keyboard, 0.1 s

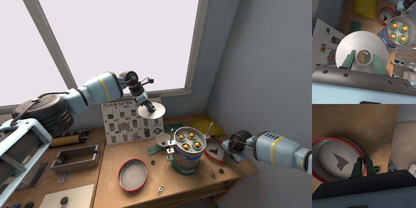R 428 664 352, 0 100 1, 37 1 -93, 13. L -27 380 508, 49 87 9, 20 -1 -98, 49. Base. Camera 695, 0 57 82, 100 0 0

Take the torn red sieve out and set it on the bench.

R> f1 z17 L> x10
